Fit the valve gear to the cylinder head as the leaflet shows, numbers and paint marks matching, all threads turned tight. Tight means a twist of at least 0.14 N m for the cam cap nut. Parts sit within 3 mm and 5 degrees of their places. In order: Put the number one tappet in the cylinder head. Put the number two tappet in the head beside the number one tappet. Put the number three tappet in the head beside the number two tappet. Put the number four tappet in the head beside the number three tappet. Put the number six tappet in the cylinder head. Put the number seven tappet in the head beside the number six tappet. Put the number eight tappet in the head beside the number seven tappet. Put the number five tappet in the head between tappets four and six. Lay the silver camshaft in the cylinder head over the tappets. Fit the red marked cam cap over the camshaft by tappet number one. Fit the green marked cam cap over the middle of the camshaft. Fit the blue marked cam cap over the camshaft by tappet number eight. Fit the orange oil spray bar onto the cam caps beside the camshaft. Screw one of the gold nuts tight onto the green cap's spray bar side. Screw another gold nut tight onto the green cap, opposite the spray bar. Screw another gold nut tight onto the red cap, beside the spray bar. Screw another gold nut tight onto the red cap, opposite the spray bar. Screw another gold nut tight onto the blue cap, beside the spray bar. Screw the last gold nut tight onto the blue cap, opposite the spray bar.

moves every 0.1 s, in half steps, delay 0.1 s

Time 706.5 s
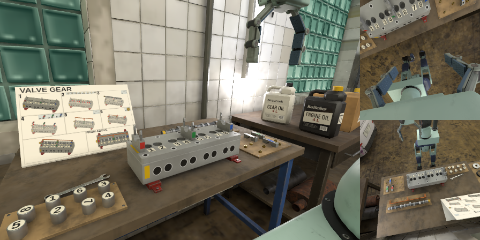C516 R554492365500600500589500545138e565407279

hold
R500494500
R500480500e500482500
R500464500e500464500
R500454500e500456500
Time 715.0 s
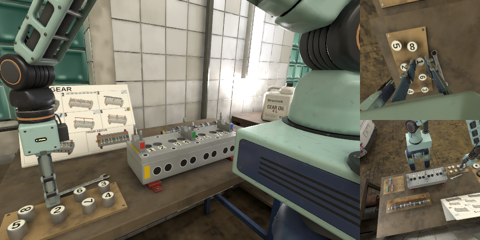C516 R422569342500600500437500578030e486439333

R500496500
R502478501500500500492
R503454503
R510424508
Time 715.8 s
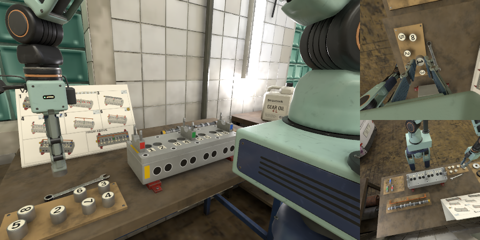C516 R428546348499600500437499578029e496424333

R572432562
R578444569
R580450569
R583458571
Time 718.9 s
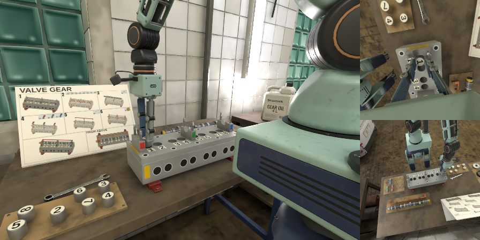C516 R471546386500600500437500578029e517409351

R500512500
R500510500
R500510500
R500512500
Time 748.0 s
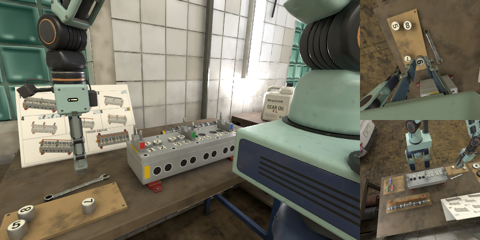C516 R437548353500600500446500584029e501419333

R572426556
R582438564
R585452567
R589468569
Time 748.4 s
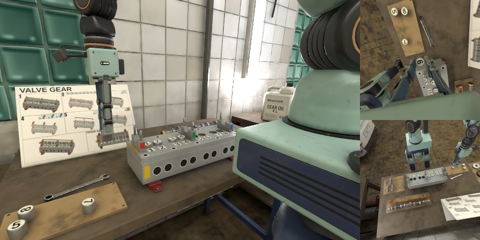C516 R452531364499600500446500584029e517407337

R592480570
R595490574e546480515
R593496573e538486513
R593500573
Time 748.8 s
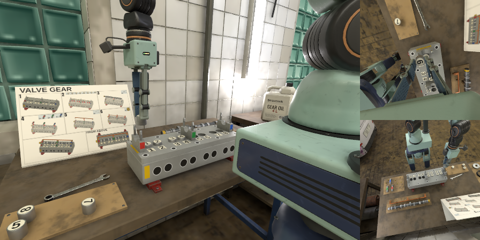C516 R472525380500600500446500584029e529400341

R595500574
R593500573
R593500573
R593500573
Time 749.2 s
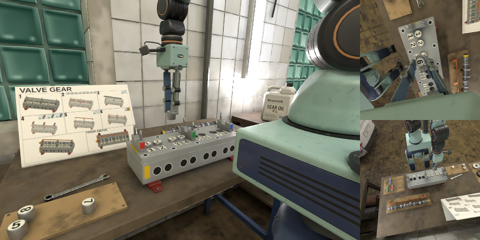C516 R493525396500600500446500584029e537398345

R593502573
R587518568
R573538558
R545560538e475522546
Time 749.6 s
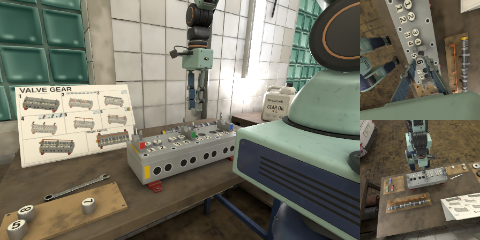C516 R513527411500600499446500584029e541399352

R515572515e465526542
R502562501e469522533
R499544497502500501500e480516522
R501524498
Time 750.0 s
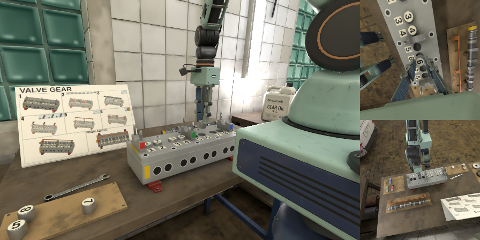C516 R519541416501600500446501584029e535404361

R500512500
hold
hold
R498500499
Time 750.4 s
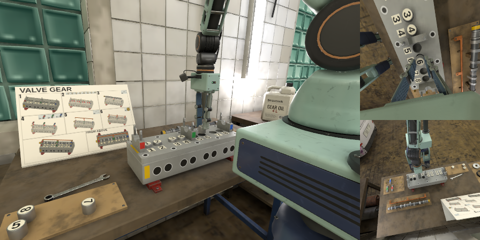C516 R519544416500600500446500584029e533405363

hold
R500500500
hold
hold
R500500500
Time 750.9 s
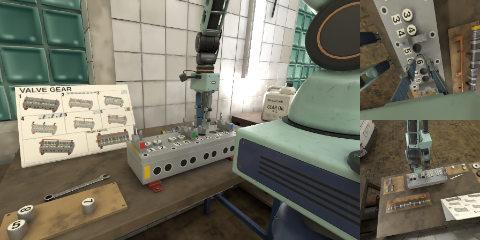C516 R518544416500600500446500584029e533405363

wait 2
R500504500
R500508500
R500510500
R500510500
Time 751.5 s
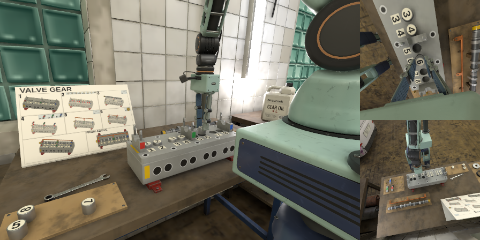C516 R519546416500600500446500584029e533406364

R500510500
R500510500
R500512500
R500512500
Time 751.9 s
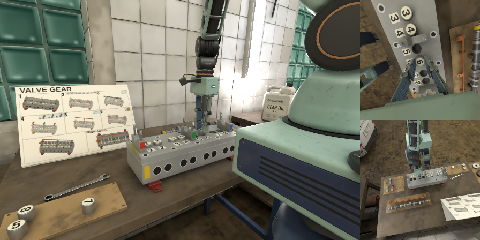C516 R519548416500600500446500584029e532407366

R500510500
R500510500
R500508500
R500504500
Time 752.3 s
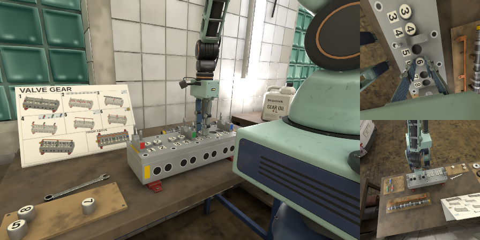C516 R519551416500600500446500584029e531408367

hold
hold
R500502500500500500510
R500502500500500500508
hold
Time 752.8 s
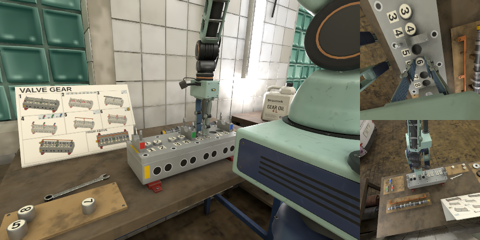C516 R519551416500600500446500584032e531408367

hold
R500488500
R500464500
R497434497500502500500
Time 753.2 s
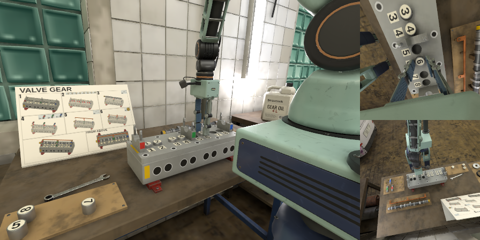C516 R519550416500600500446500584037e532408367

R492408493500504500500
R475414472500516500503
R444446442498534499500
R420480420498546499500
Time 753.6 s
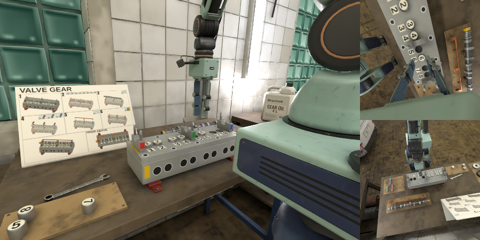C516 R514531412499600501454499589040e538400355

R413496412498550499500
R413500410498552499500e475498455
R413500410498554499500e471502456
R413500412500554500500
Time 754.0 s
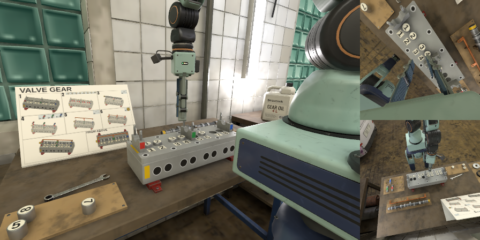C516 R496530393500600500490500599040e535398344

R415500413499552502500
R415500413497552501500
R413502410497552501500
R413506411499554502500
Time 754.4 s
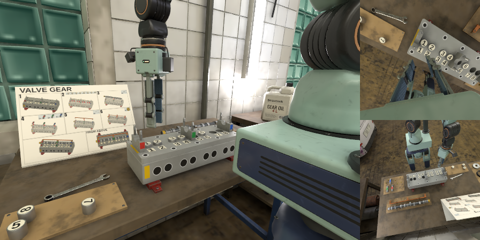C516 R477530374501600500529499596040e529400335

R415516413499554502500e451524452
R419530419497554501500e441534450
R420548422497554501500
R426564427499552502500
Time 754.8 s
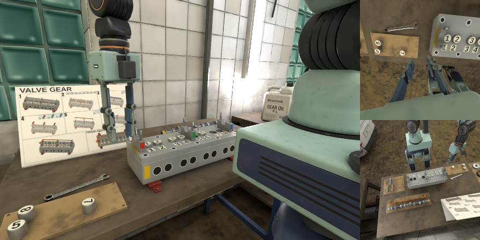C516 R459535355501600500565499576040e518405325

R437580437499546502500
R451588452499538502500
R467590469499526502500
R483576484499514502500
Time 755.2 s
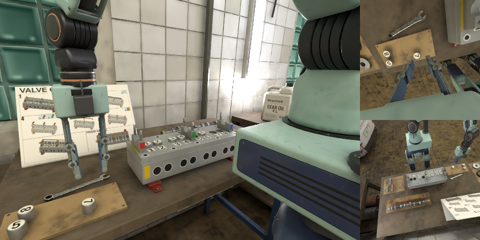C516 R446553342501600500585499552040e503418316

R493556495
R496534498500502504500
R500520500
R501510503
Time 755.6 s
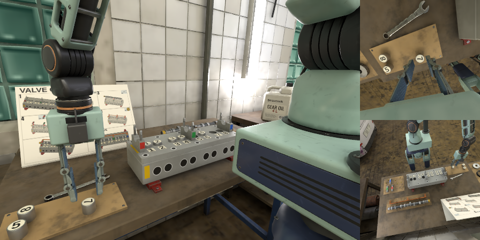C516 R444564340500600500587500548040e496426315

R499502502500500500500
R500500500
hold
hold
R500510500
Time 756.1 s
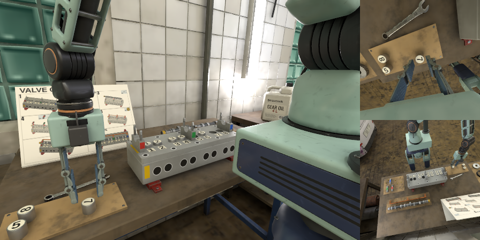C516 R445564340500600500587500548040e495426315

R500522500
R500524500
R500516500
R500510500
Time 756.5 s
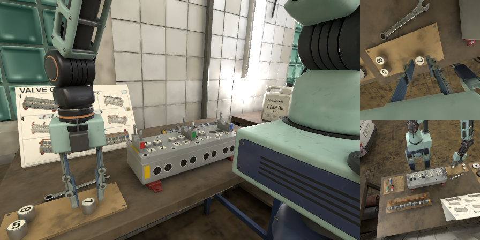C516 R445568340500600500588500548040e493429316

R500506500500500500483
hold
hold
R500500500
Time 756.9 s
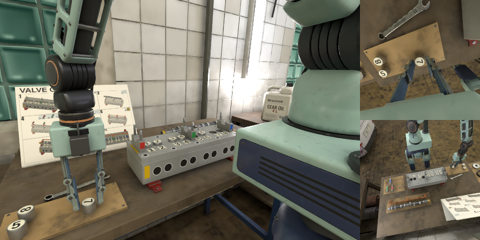C516 R445569340500600500588500548032e493430316

hold
hold
R500496500500500500492
R500478500
R500452500
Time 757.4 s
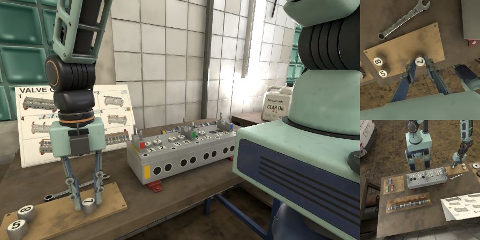C516 R445569340500600500588500548029e493429316

R503420503500498500500e539454490
R510400508500494500500e552442493
R523394522500484500500e562436508
R539396537501476498500e567436521
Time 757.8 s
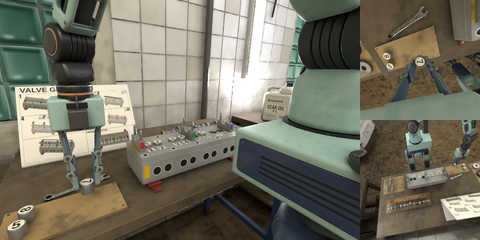C516 R445553341499600500586501550029e501420315

R553408550499468497500e569442533
R564420561499460497500
R573438571501454498500
R579452576501452498500
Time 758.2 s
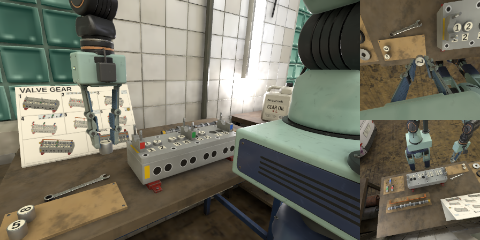C516 R456533352499600500572501569029e517406322

R582472579501454498500
R585486582501454498500
R587494583501456498500
R586498585501456498500
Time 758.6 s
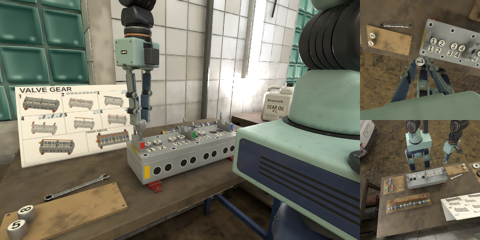C516 R474526369499600500544501590029e530399331

R586500585501456498500
R587502583503456499500
R585500582502456501500e518496525
R585500582502454501500
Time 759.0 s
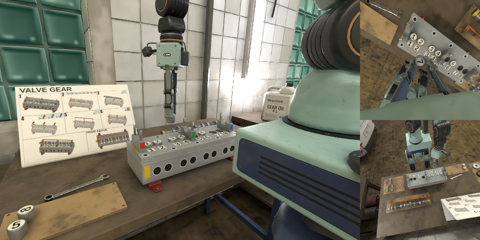C516 R493526387500600500512501599029e537397339

R585500582501454498500
R587500583501456498500
R586500585503456499500
R584504584503456499500
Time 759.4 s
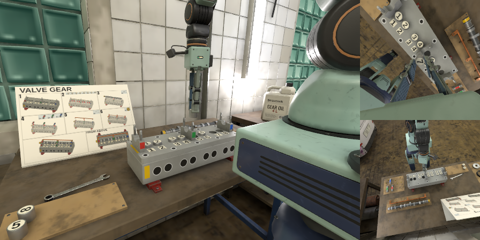C516 R511526405499600499478501598029e540397346

R579518576503458499500
R570536567503462499500
R541558543503478499500
R515572515
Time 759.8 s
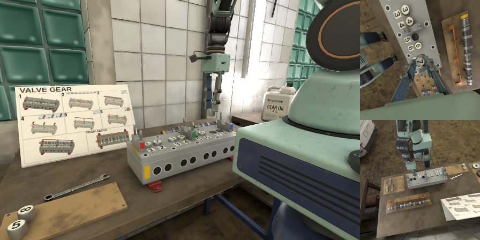C516 R529530422499600499450500586029e540401358

R501562503503498499500e473526534
R498544499
R499526497
R501512498
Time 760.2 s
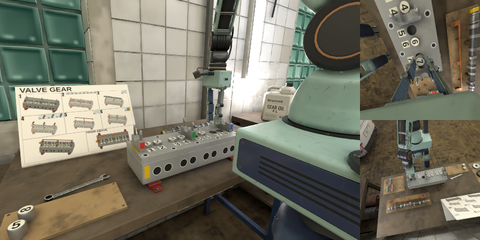C516 R531543424500600500446500584029e535406367

R500504500
hold
hold
hold
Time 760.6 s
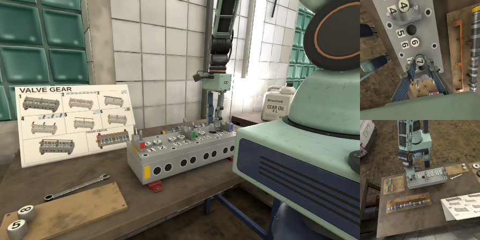C516 R531545424500600500446500584029e535407368

R500500500
R500504500
R500508500
R500512500
R500512500
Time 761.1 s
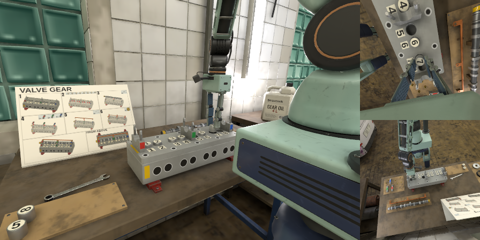C516 R531546424500600500446500584029e535407368

R500510500
R502510501
R502512501
R500512500
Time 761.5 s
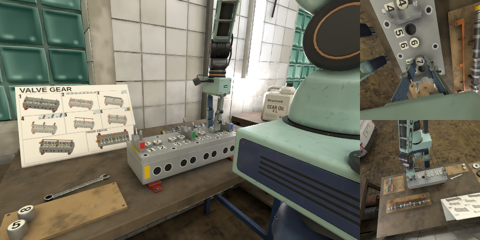C516 R531548424500600500446500584029e534408370

R500510500
R500510500
hold
hold
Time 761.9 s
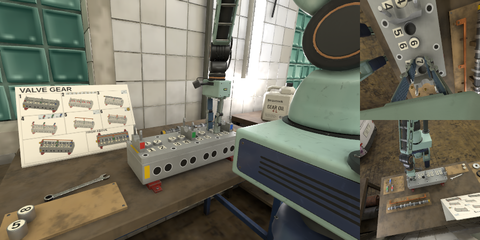C516 R531551424500600500447500584029e534410372

hold
R500502500500500500510
R500502500500500500508
hold
hold
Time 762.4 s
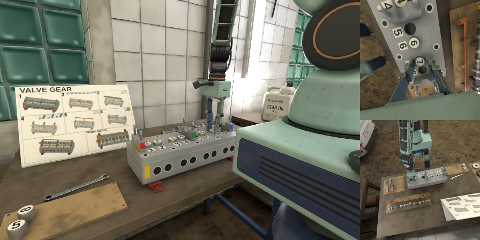C516 R531551424500600500446500584037e534410372

R500486500
R500464500
R497436497
R494410493500498500500
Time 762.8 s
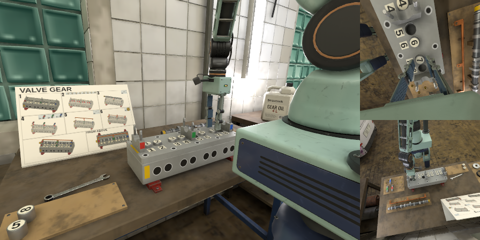C516 R531546424500600500447500585037e535408370

R472414478500488500503
R437444453498476499500
R411478431498468499500e493486449
R403494426498464499500
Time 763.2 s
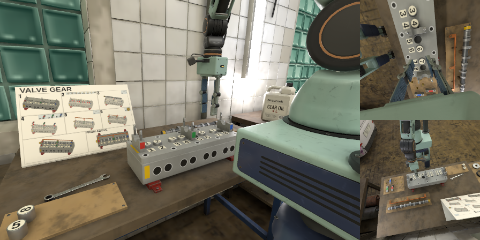C516 R524531419499600500439499579040e540400357

R404500424498462499500
R405500426500462500500
R401500425500464500500
R403500426499464502500
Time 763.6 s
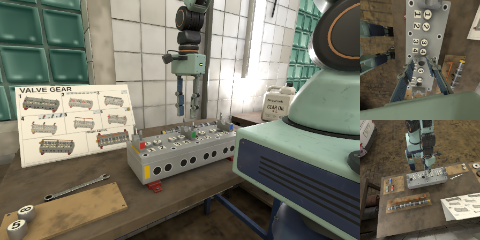C516 R500530401500600501418500557040e537399349

R403500426499464502500
R405500426499464502500e467508480
R405500426497464501500e461512480
R406502425498462499500
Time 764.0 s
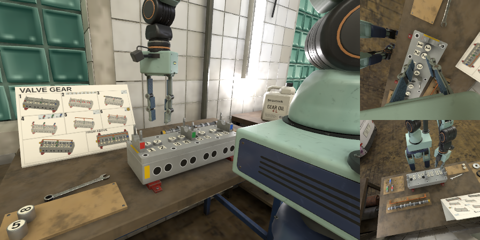C516 R479530384500600501405500532040e531400344

R403506426499462502500
R403512426499464502500
R404518428499464502500
R405522426499464502500
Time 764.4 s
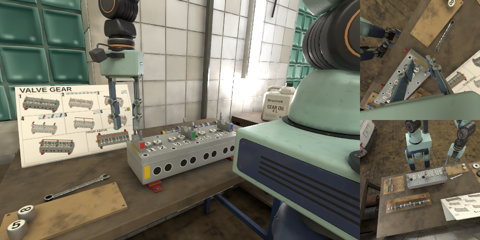C516 R458532368501600500400501504040e521404341

R409528428499464502500
R408532430499464502500e439544481
R406536429499462502500e436552478
R406538429499462502500
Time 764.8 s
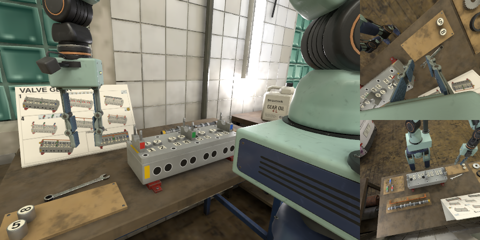C516 R438538352501600500403501477040e508413337

R411544433499464502500
R415554437501468503500
R430566445501472503500
R450574464498480504500
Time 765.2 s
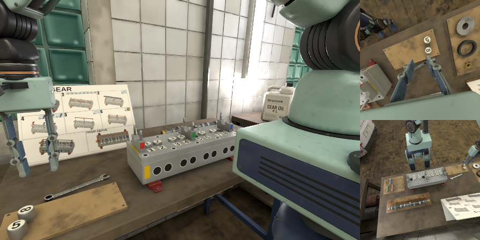C516 R419549337501600501412501452040e493428334

R473568482498490504500
R487554495498496504500
R494536498
R499520502
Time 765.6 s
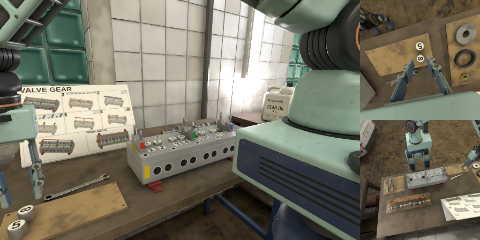C516 R414562333501600500416501446040e485440333

R502508501
hold
hold
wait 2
R497512501e493510491
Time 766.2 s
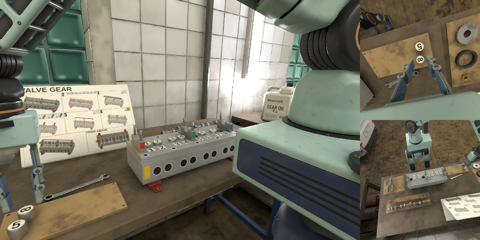C516 R414564333500600500416500446040e485441333

R497524501e491516490
R498526499e493516497
R500518500
R502510501
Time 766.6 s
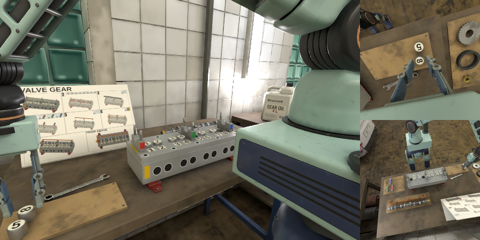C516 R413568333500600500416500446040e483444332

R500506500500500500483
hold
hold
hold
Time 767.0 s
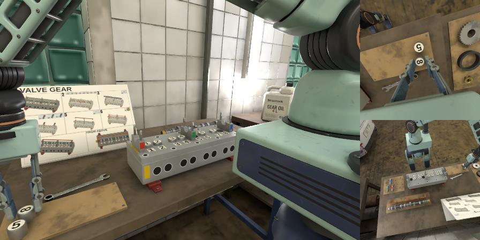C516 R413570333500600500416500446030e483445332

R500496500
R502478501500500500492
R504452502
R513420510500504500500
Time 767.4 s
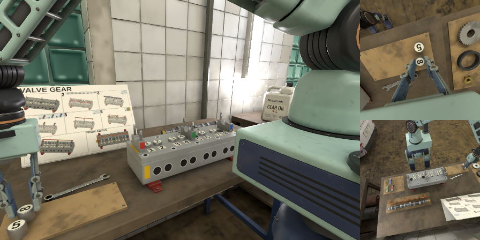C516 R413568333500600500416500446029e483444332

R525400519501510498500
R544398535501516498500
R563410547501522498500
R578428558499528497500
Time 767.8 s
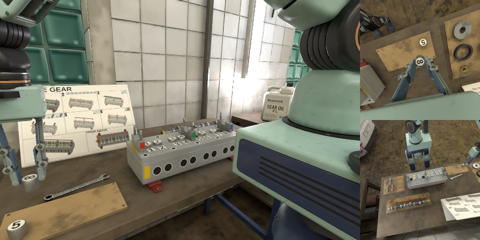C516 R419549337499600500412500452029e492429333

R587442566499532497500e566432512
R590454569501534498500
R592458570501536498500
R594464571499536497500
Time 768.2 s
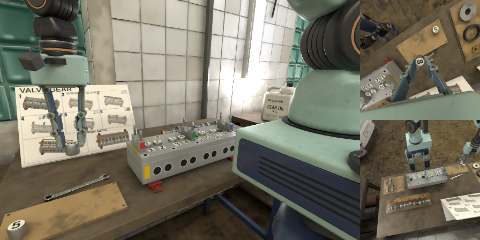C516 R434536349499600500405499470029e508413337

R595468574499536497500
R597474574501534498500
R597480574501534498500
R597486574499536497500e549478507
